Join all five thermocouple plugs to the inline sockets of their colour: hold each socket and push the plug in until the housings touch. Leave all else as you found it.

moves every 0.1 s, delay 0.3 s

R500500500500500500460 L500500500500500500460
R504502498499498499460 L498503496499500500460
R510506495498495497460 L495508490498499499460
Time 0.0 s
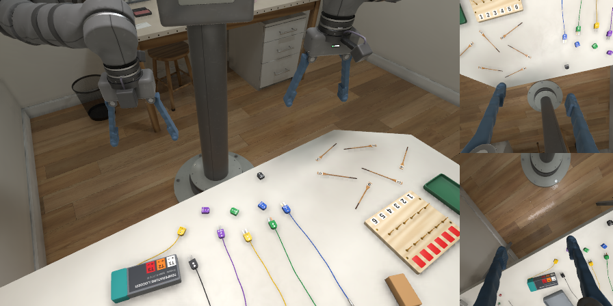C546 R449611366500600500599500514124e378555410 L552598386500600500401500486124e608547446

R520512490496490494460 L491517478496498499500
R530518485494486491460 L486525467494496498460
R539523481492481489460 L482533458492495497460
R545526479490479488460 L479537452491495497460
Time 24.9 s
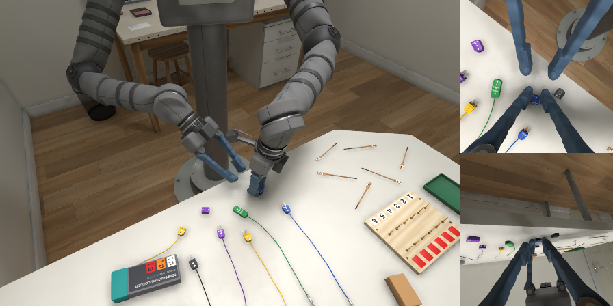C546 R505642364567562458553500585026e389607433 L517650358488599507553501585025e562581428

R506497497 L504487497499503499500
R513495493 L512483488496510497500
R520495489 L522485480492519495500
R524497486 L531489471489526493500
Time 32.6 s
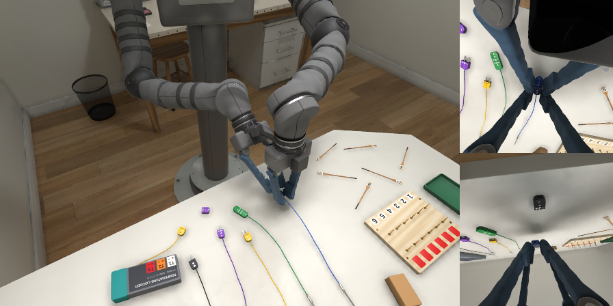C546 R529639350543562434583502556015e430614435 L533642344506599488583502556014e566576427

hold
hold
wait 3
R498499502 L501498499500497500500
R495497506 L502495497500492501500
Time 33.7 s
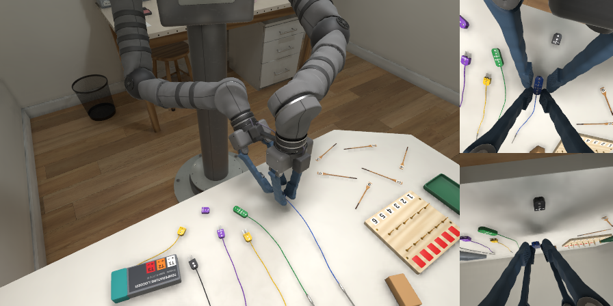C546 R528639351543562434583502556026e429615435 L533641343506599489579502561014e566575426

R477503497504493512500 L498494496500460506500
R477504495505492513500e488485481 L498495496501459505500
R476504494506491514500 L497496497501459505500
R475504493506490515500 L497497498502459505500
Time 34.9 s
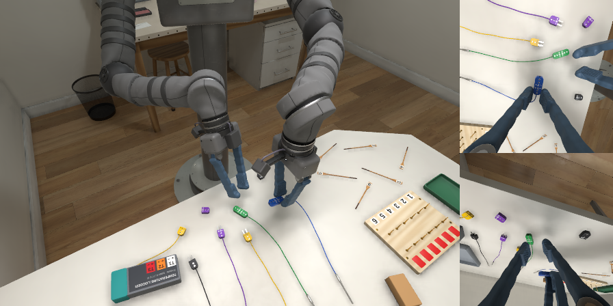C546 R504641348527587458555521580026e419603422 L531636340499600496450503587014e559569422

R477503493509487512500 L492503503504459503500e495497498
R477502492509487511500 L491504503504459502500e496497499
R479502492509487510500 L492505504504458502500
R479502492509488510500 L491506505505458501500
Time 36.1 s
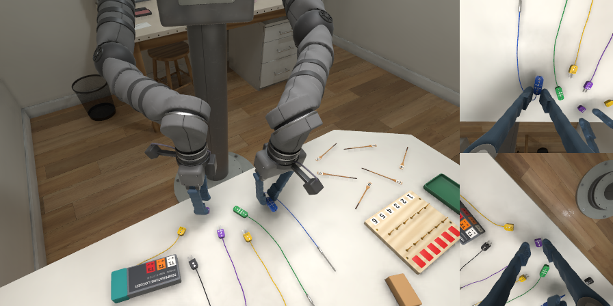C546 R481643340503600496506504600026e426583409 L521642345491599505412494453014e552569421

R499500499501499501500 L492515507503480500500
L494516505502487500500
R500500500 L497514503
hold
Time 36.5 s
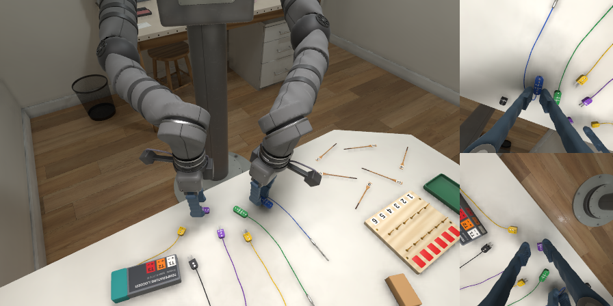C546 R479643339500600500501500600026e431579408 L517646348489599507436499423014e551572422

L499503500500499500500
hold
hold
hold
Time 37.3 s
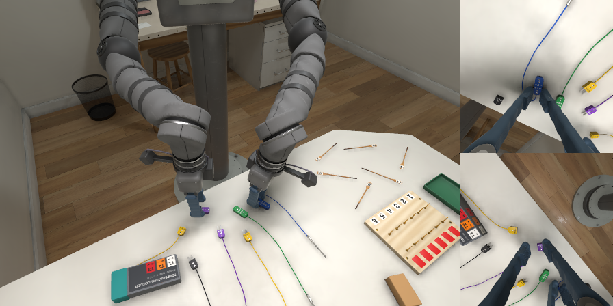C546 R479643339500600500501500600026e431579408 L516650349488599508443500418014e550574422

hold
hold
hold
R501500500 L500496501500501500500
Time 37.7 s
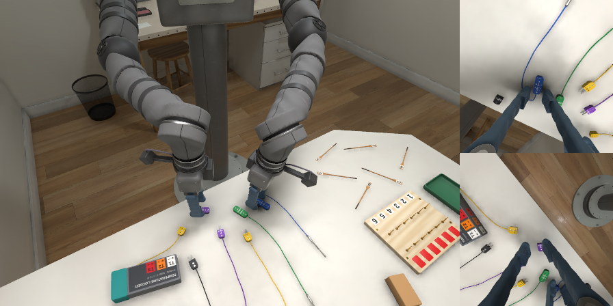C546 R479643339500600500501500600026e431579408 L516650349488599508443500418026e550574422

R502500500 L499488501499504501500
R503501501 L497481502497511504500e519496501
R504501502 L494481504495521509500
R505502502 L491484506492529512500
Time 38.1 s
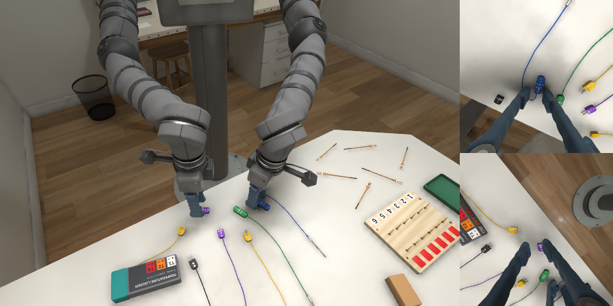C546 R479643339500600500501500600026e431579408 L516650349489599508443500418026e550574422

R506502502 L489488507490534514500
R506502502 L488491508487536514500
R506501501 L488493508485537514500
R505501501 L488494508484537514500
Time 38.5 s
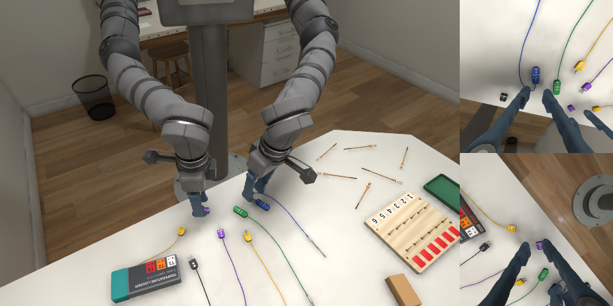C546 R481644340500600500501500600026e432579408 L513643350480598504424487436026e558574424

R505501501 L488495507483536513500
R504501501 L488497507481535513500
R504501502 L488498507479535512500
R504501502 L488499508478534512500
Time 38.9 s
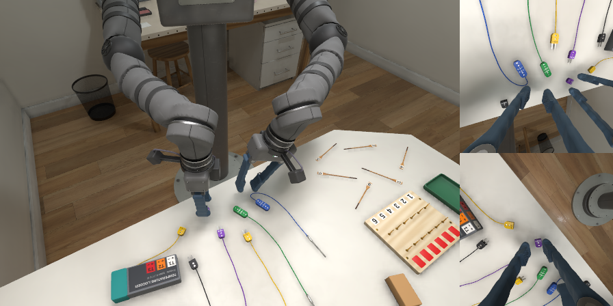C546 R483644340500600500501500600026e434579408 L509641353465594500408465480026e567580429

R505502502 L488500508477533511500
R505502501 L489502507476531510500
R504502501 L489504506476529510500
R503501501 L490505506478524508500
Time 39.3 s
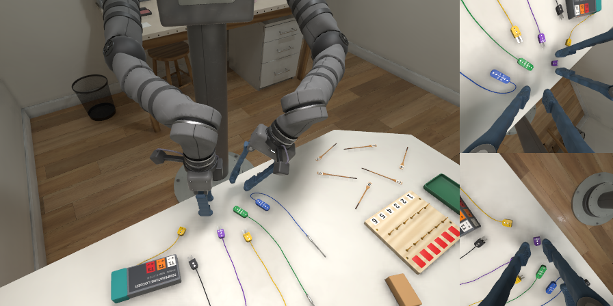C546 R484644341500600500501500600026e434579408 L505640356450586495416453529026e571588434

L493506505483518506500
R502500500 L496504503489511503500
R501500500 L498503501495506502500
L499501500498502501500
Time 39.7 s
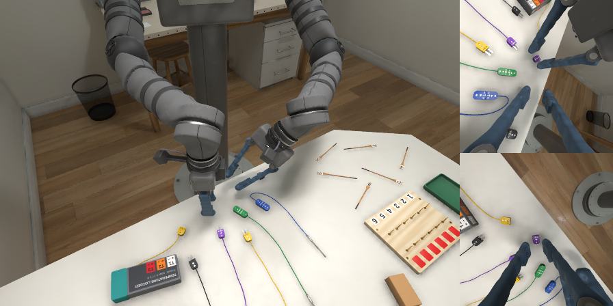C546 R486645341500600500501500600026e436579408 L501641358438578491438458566026e573595441

hold
hold
hold
R500506500
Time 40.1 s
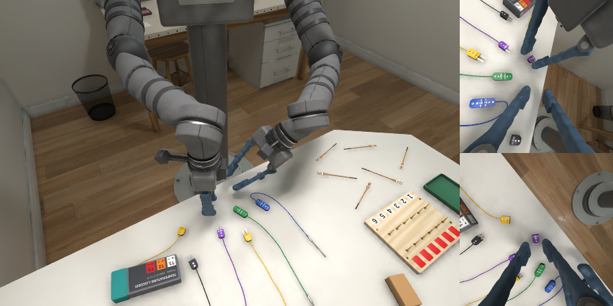C546 R486645341500600500501500600026e436579408 L500642359436576490444462574026e573598443

R500512500
R500514501
R500513501
R500510500
R500508500
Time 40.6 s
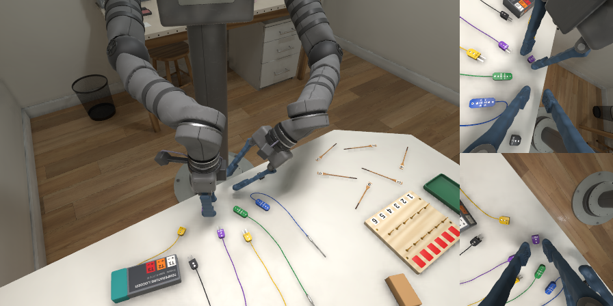C546 R486647341500600500501500600026e437579409 L500642359436576490444462574026e573598443

hold
hold
hold
R500502500500500500490
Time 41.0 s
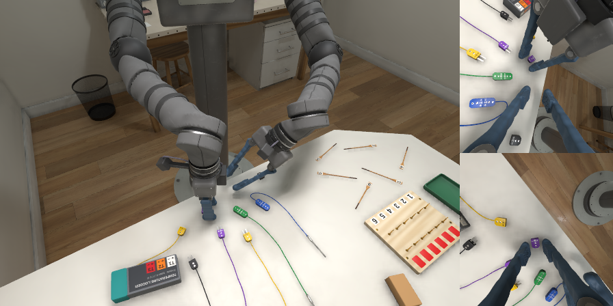C546 R486651341500600500501500600025e438580409 L500642359436576490444462574026e573598443

R500502500500500500490
R500502500500500500490
hold
hold
R500502500500500500484
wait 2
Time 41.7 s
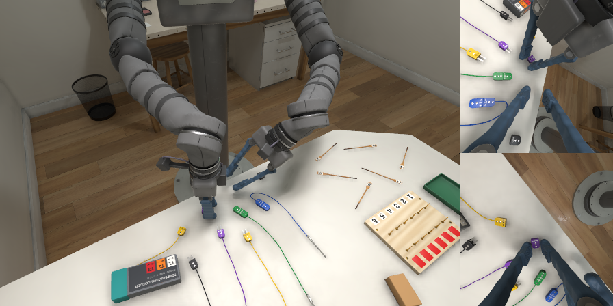C546 R486651341500600500500500600016e438580409 L500642359436576490444462574026e573598443

hold
hold
hold
hold
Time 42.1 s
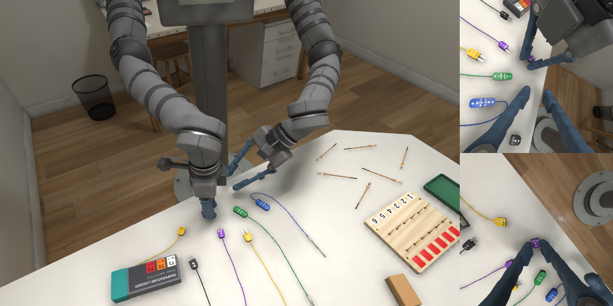C546 R486651341500600500500500600015e438580409 L500642359436576490444462574026e573598443

R500493502500498500500 L501499502
R501485503500495500500 L502498505499501500500
R505480506500485500500 L505497508498502500500
R508483510500475500500 L506497511498502501500
R511488513500467500500 L507497512498502501500
R512492515500463500500 L506496512498503501500
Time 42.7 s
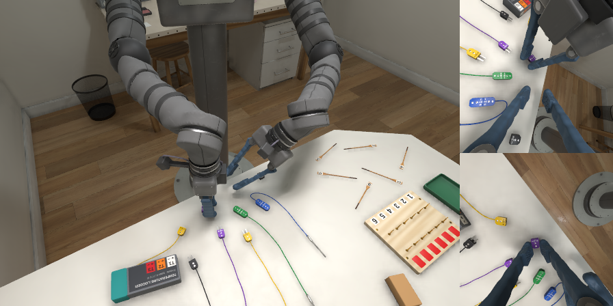C546 R486649342500600500498500600015e436580409 L500642359436576490444462574026e573598443

R513495516501462500500 L507496512498503501500
R513498516501461500500 L506496512498503501500
R513501516500461500500 L507496512498502501500
R513502515500462500500 L506496511497502501500
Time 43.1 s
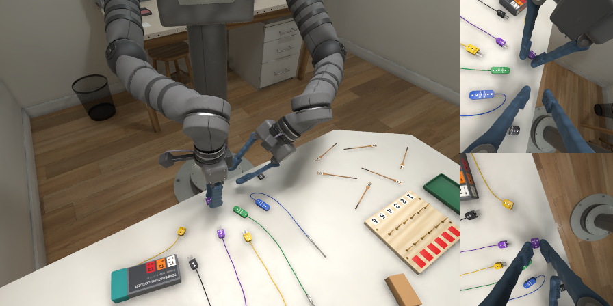C546 R489644346500600499463501593015e435582409 L503641363435575489446464576026e578600447

R512504514500465500500 L506497511498502500500
R511506513501469500500 L506497510498502500500
R509510511500473500500 L505496509498502501500
R507513509500479500500 L505497508498502501500
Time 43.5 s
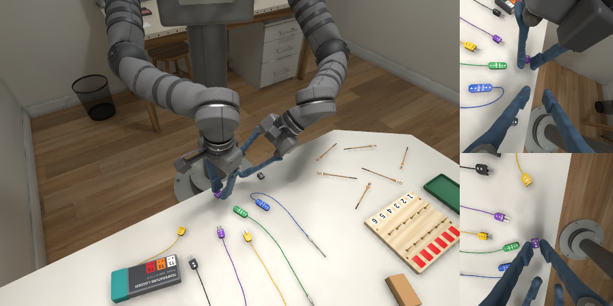C546 R494644351500600500424500565015e435584410 L505639368434574489449466579026e582601451

R504515506500486500500 L504498507
R502514503500493500500 L502499505
R500510501 L502499503500501500500
R500505500
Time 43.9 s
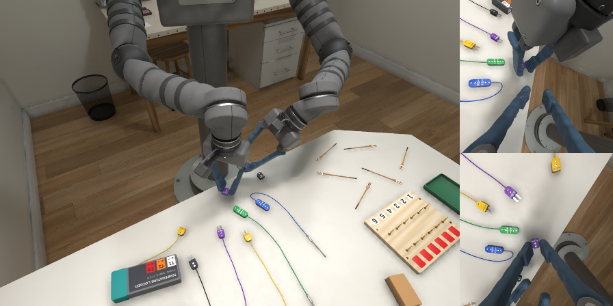C546 R498647356500600500406500535015e436586412 L507638371433573489451468581026e585601454

hold
hold
hold
R500500500500500500511
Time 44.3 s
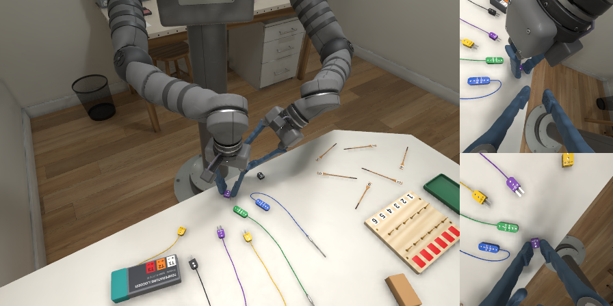C546 R498650356500600500404500529015e436587413 L508638372433573489452468582026e586601455

hold
hold
hold
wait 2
R500496499500501500500
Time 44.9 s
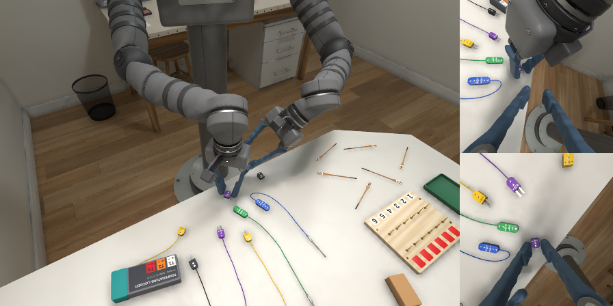C546 R498650356500600500404500529026e436587413 L508638372433573489452468582026e586601455

R501488498499503500500 L499500500
R502483494498510499500 L499500499499500500500
R504483490496520498500
R505487485495530496500 L499501499
R507490482494535495500 L499500499500501501500
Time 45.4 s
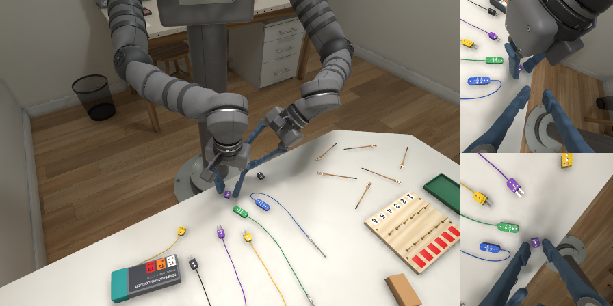C546 R498649356500600500405500531026e436587412 L508638372433573489452468582026e586601455

R507492480494538494500 L498500499
R507494480494538493500
R507495480494538492500 L499500499499500500500
R507496480495538491500 L499501499
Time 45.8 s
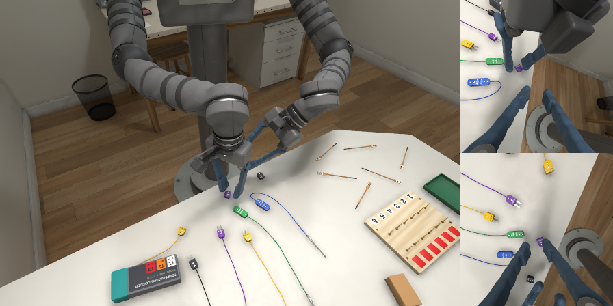C546 R500644351503600494419506558026e436585412 L507638372433573489452469582026e586601455

R507497480495538490500 L499501499
R507497480495538489500 L499500499
R507498480495538489500 L499500499499501500500
R507498480496537488500 L499500499
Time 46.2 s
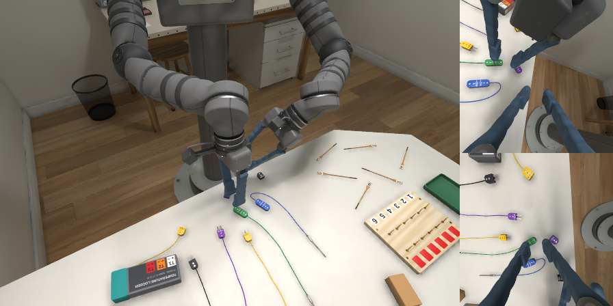C546 R502642344507599485455517588026e437585411 L507638372432573489453469582026e585601454

R507499479496537487500e503499500 L499500499
R507500479497537486500 L499500499
R507500480497536485500 L499500499
R507501480497536484500 L499500499
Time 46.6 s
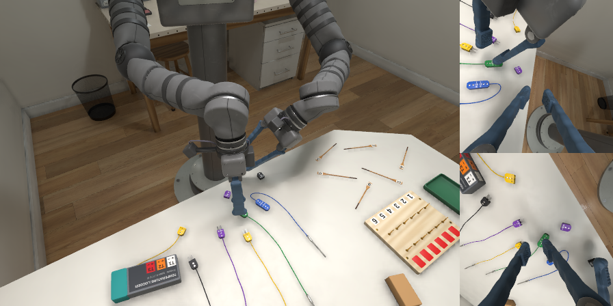C546 R505641337510596475503525597026e439585412 L507638371432573489453470583026e585602454

R507502480497536483500 L499500499
R507502480498536482500 L499500499
R507503481498534482500 L499500499499501500500
R506504482499531483500
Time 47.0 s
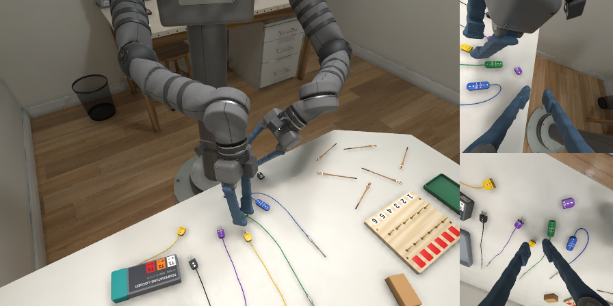C546 R507641330514593467549523584026e441585412 L506638371432573489454470583026e584602454

R506504485499525485500
R504505488499519489500
R502504493499512493500
R501502496499506496500
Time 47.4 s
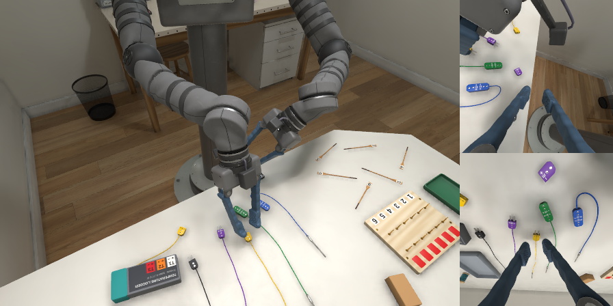C546 R510642323518589458583510555026e444585414 L506638371432572489454470584026e584602454

R501501499
hold
hold
hold
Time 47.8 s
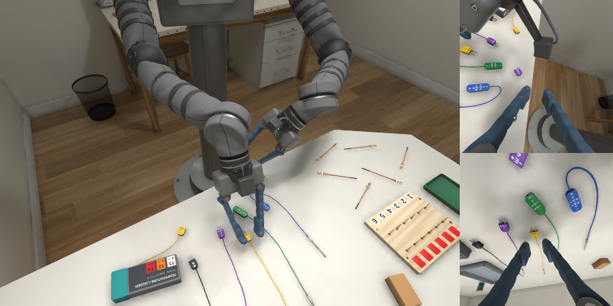C546 R511644320519587454592500539026e445586414 L506638370432572488454470584026e584602454

R499506500
R499511500
R500514500
R501512500
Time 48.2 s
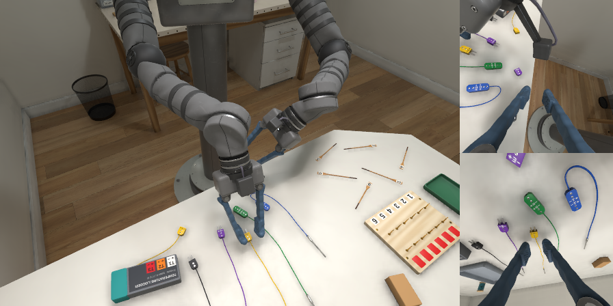C546 R511644320520586454592500539026e445586414 L506638371432572488454470584026e584602454

R500510501
R499508500
hold
hold
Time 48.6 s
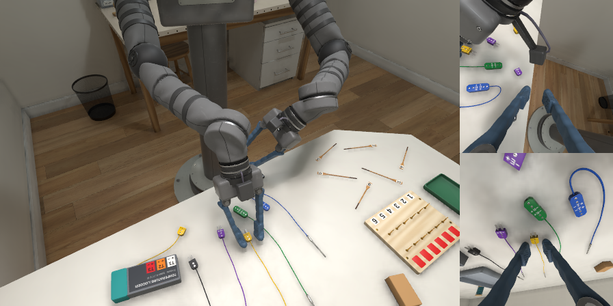C546 R511648320519587454592500539026e446586415 L506638371432572488454470584026e584602454

hold
R499502500500500500490
R499502500500500500490
R499502500500500500490
hold
R500502500500500500478
hold
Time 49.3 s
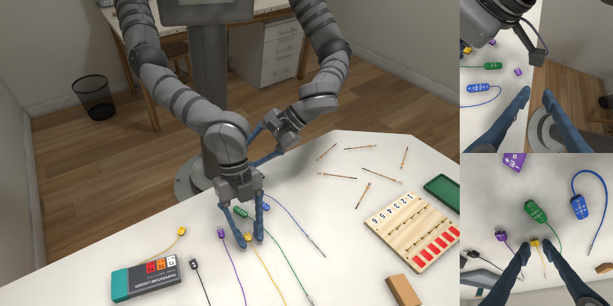C546 R511649320520586454592500539026e446587415 L506638371432572488454470584026e584602454

hold
hold
hold
hold
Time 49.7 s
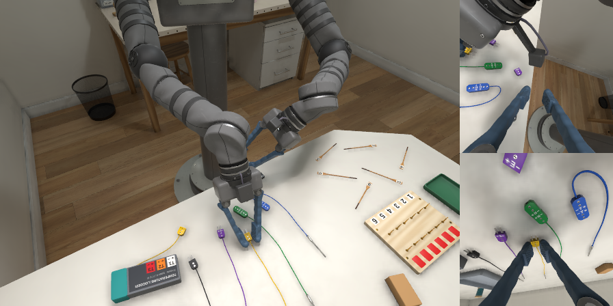C546 R511649320519586454592500539014e446587415 L506638371432572488454470584026e584602454

R499493501501498501500 L498501498499501501500
R497485502501495501500 L495502496498502501500
R491477507503486504500 L492502494497503501500
R485477514505477506500 L491502492496503501500
R480481519506469507500e472498491 L491502491495504501500
R478486521507464506500 L490502491495504501500
R477490522507461505500 L491502491495504501500
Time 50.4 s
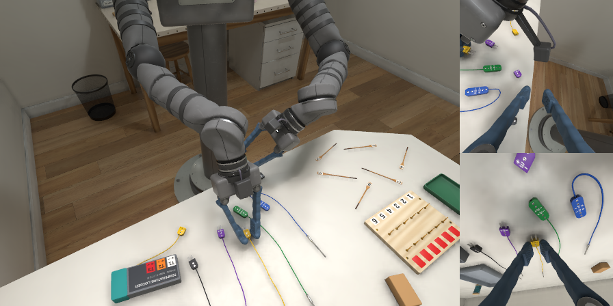C546 R509645321521587456589501545014e443587414 L504638369431571489456472585026e582602453

R477492523506461504500 L491503491495504501500
R477495523505461502500 L491503492495504501500
R476498523505460501500 L491503492495503501500
R476501523504460499500 L491502492495503501500
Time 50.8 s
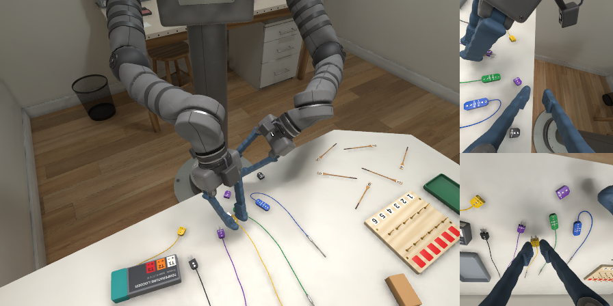C546 R502640328528592472564504577014e433587412 L501639366429570488461476589026e579603451

R477502522504460497500 L491502492495503501500
R477505523503461495500 L491502492495504501500
R477507522503462493500 L491502492495504501500
R479509521502465492500 L491502492495503501500
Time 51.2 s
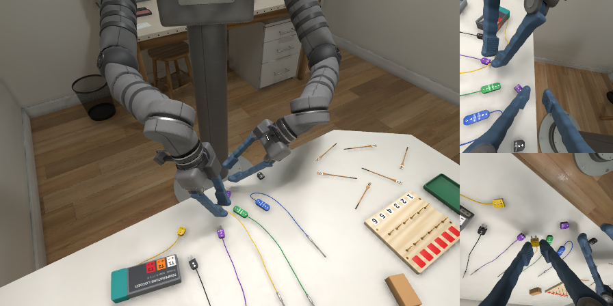C546 R494639336535593492521500598014e426587411 L498640363428568487466481592026e575604449

R481511518501469492500 L492502493495503501500
R484514515501475493500 L492502493496503501500
R487518512501480494500 L493502493496503501500
R492518508500487496500 L494501494
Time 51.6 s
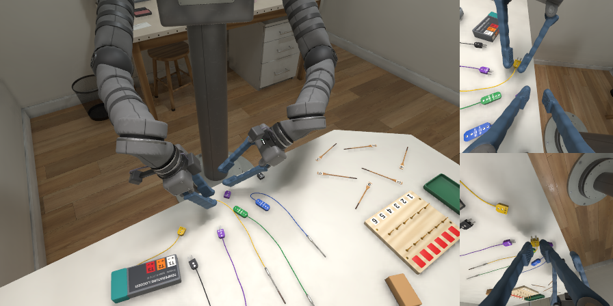C546 R486641344541590513475497597014e423586410 L495641360426566487470486594026e571604447

R496516505500493498500 L495501496497501500500
R498511502
hold
hold
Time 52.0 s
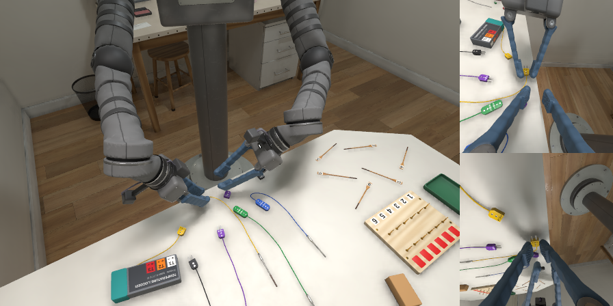C546 R481646348543587525450500586014e424585410 L492641358425565486474490596026e568604446

L500500500
hold
hold
hold
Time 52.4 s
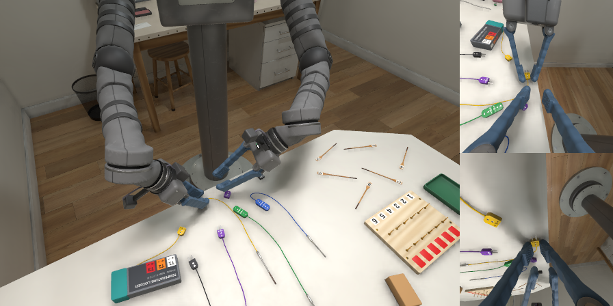C546 R480649349543587526448500585014e425586410 L491642358425565485474492596026e568604446

hold
R500500500500500500512
hold
hold
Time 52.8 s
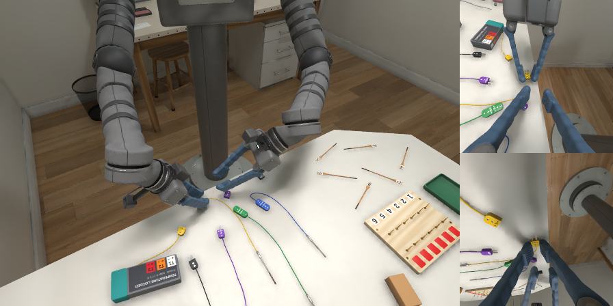C546 R480649349543587526448500585014e425586410 L491642358425565485474492596026e568604446

hold
hold
hold
hold
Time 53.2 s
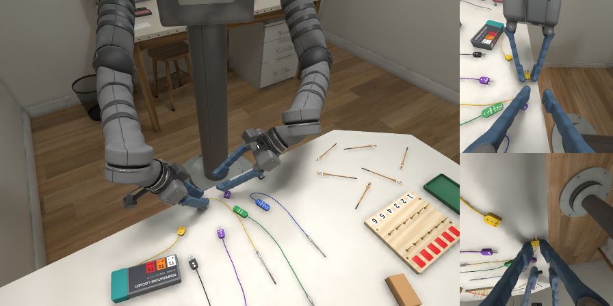C546 R480649349543587526448500585014e425586410 L491642358425565485474492596026e568604446

R500494499499499500500 L498499499
R500487498498498501500 L496497497499501501500
R496484491493494504500 L491496493
R491486482486488507500 L486496489498502501500
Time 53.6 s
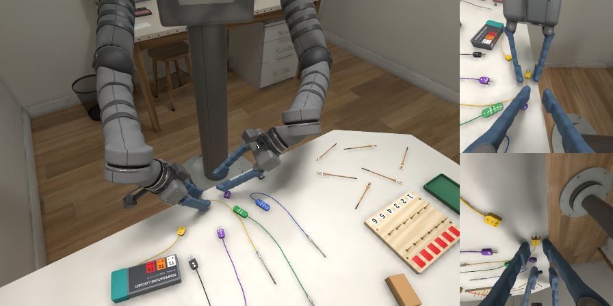C546 R480649349543587526448500585026e425586410 L491642358425565485474492596026e568604446

R487490473481482511500 L482498487497502500500
R485494468478478514500 L481500486496503500500
R484497466478475516500 L481501486496502501500
R483499465478474518500 L482502486496502501500
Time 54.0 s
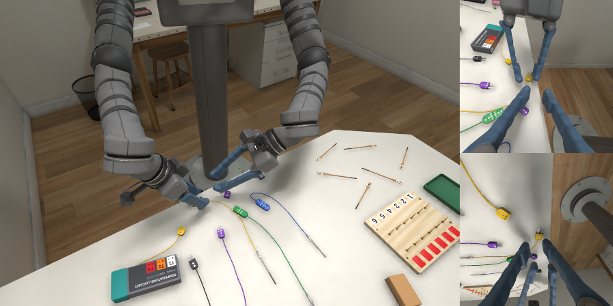C546 R479645346537590522442504581026e424584409 L489640355424564486476493597026e565603444

R484501466480476518500 L483504488
R485502469483478518500 L485505489497502500500
R488504475487482515500 L489505491
R491504482491487512500 L492505494498501500500
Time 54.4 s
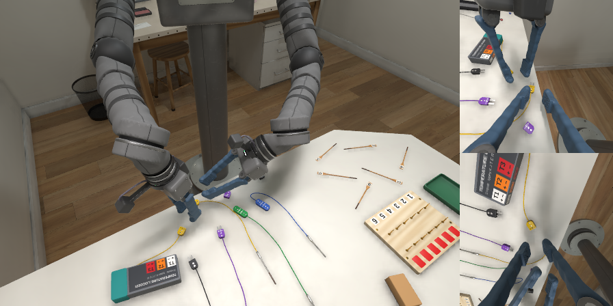C546 R473643335516599505420510559026e427579407 L482641351423562485479497598026e558601440

R495503489494492507500 L495503496
hold
hold
hold
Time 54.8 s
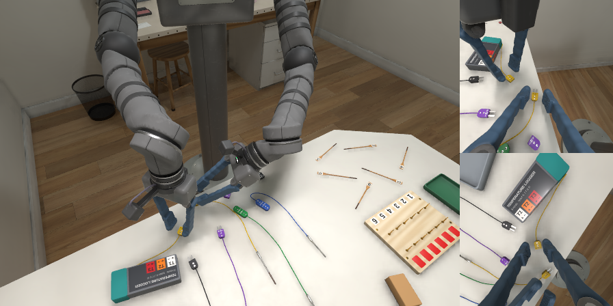C546 R469644325498599490407502537026e432575406 L477642347423562485481499598026e552599437

R500501500
L500501500
L498502500500498500500
L494504500500496500500
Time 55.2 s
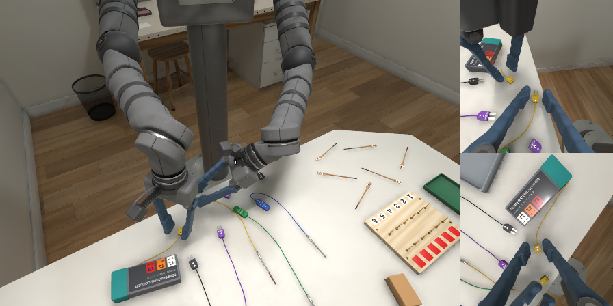C546 R468644324496599487406500534026e432575406 L477643347423562485481500598026e551599436

R500504500 L494506500
R500510501 L496509500
R500513501 L499511500
R500513501 L500511500
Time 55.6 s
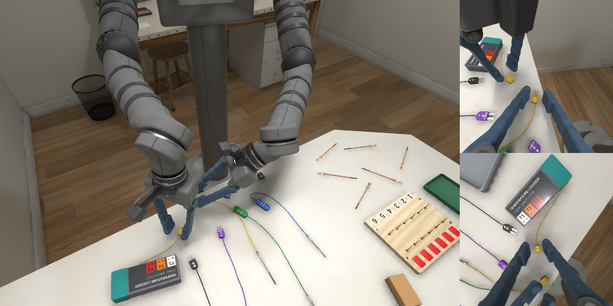C546 R468645324496599487406500534026e432575406 L476643347423562483479500598026e551600437

R500511500 L500510500
R500509500 L500508500
R499506500 L500505500
hold
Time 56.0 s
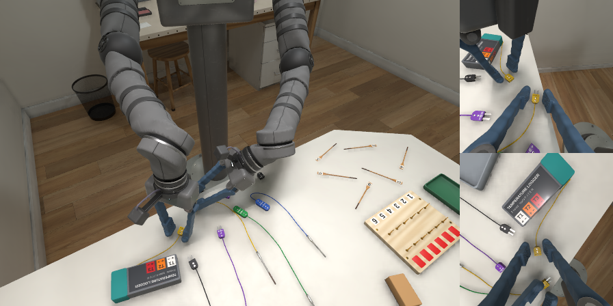C546 R468648324496599487406500534026e433576407 L475647347423562482478500597026e550601438

hold
R500502500500500500474 L500503500500499500490
L500503500500499500490
L500503500500500500490
